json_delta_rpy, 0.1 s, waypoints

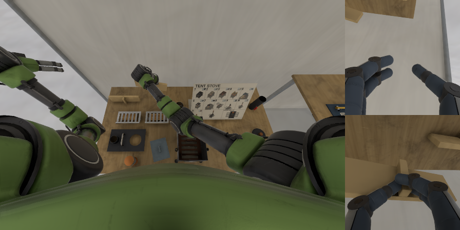R 643 163 178, 33 24 -91, -27 95 15, 0, tips 0 -9 142, 12 -3 140, -12 15 147. L 528 572 451, 65 -13 -75, 5 99 -12, 30, tips 0 24 145, 12 -23 147, -12 -23 147. Base. Head 0 66. Camera 94 3 870, 41 0 -91, 0 -100 0

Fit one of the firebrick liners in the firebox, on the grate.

{"right": {"position": {"x": 0.4, "y": 0.8, "z": 0.5}, "rotation": {"roll": -0.2, "pitch": 0.1, "yaw": 0.3}, "thumb": {"thumb_x": 0.0, "thumb_y": 18.3, "thumb_z": -9.2}, "index": {"index_x": 0.0, "index_y": -7.2, "index_z": -4.7}, "middle": {"middle_x": 0.0, "middle_y": -31.3, "middle_z": -17.4}}, "left": {"position": {"x": 0.5, "y": 0.9, "z": -0.6}, "rotation": {"roll": -0.1, "pitch": 0.1, "yaw": 0.0}, "thumb": {"thumb_x": 0.0, "thumb_y": 0.2, "thumb_z": 0.1}, "index": {"index_x": 0.0, "index_y": -0.8, "index_z": -0.1}, "middle": {"middle_x": 0.0, "middle_y": -0.8, "middle_z": -0.1}}, "base": {"forward": -15.7, "left": -23.2, "turn_left": 0.0}, "head": {"pan": 0.2, "tilt": 0.0}}
